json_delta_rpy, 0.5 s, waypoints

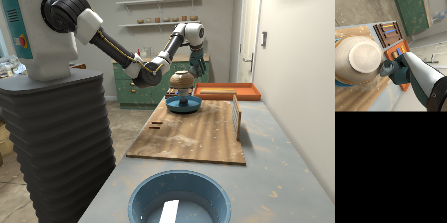R 552 -354 188, 7 -34 -94, 67 71 -20, 0, tips 15 47 121, 22 59 125, 4 55 125, -13 51 122, -28 54 109. Base. Camera -406 -890 412, 73 58 -36, 60 -80 -5

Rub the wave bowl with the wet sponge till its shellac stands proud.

{"arm": {"position": {"x": -21.7, "y": -18.9, "z": 9.3}, "rotation": {"roll": -2.0, "pitch": -2.2, "yaw": -5.7}, "thumb": {"thumb_x": 4.0, "thumb_y": 18.3, "thumb_z": -9.4}, "index": {"index_x": -2.3, "index_y": -16.3, "index_z": -6.3}, "middle": {"middle_x": 0.7, "middle_y": -7.5, "middle_z": -3.7}}, "base": {"forward": -0.2, "left": -0.1, "turn_left": 0.0}}
